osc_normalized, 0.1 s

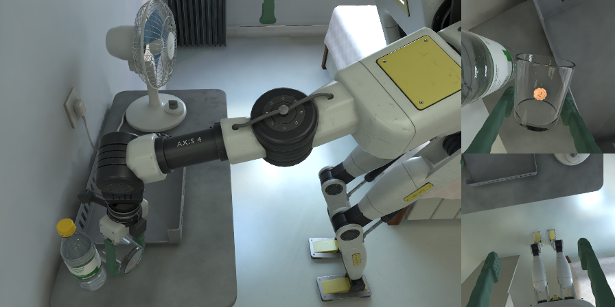R 433 23 470, 0 0 -100, 0 -100 0, 124. L 764 385 42, 17 3 -99, -52 -84 -12, 71. Camera 543 843 801, -3 -72 -69, -100 4 0

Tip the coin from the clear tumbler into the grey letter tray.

[0.000, 0.000, 0.000, 0.000, 0.000, 0.000, -1.00, -0.011, -0.015, 0.056, -0.008, -0.027, 0.000, 0.02]
